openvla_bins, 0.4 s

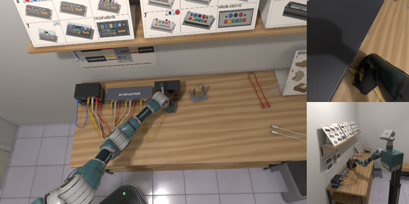R 71 28 1366, -34 22 91, 94 13 32, 0, tips 19 35 106, 19 56 108, 6 45 63, -10 43 56, -22 42 51. Base. Camera 1276, -10 -41 -91

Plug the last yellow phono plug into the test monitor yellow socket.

128 122 131 128 128 128 0 128 128 128 128 128 128 128 128 128 128 128 128 128 128 128 128 128 128
